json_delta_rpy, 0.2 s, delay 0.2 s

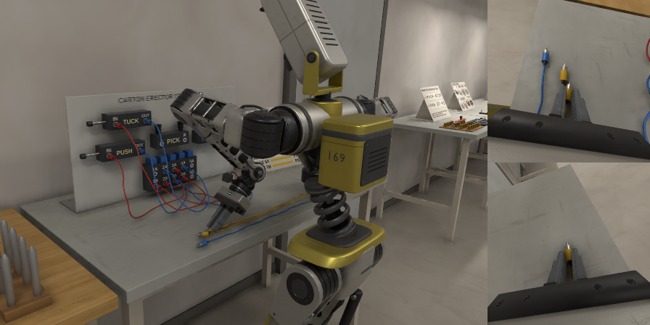R 287 -510 16, -7 -70 -71, -99 10 0, 13. L 291 152 19, 11 70 -70, 99 -15 0, 12. Base. Camera -539 887 526, 67 -69 -27, -72 -70 2

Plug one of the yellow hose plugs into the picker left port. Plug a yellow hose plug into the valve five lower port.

{"right": {"position": {"x": 9.5, "y": 7.7, "z": 19.3}, "rotation": {"roll": -0.2, "pitch": -0.2, "yaw": 3.0}, "grip": 0.00}, "left": {"position": {"x": 0.2, "y": -2.0, "z": 16.1}, "rotation": {"roll": 0.0, "pitch": 0.2, "yaw": -0.2}, "grip": 0.00}}
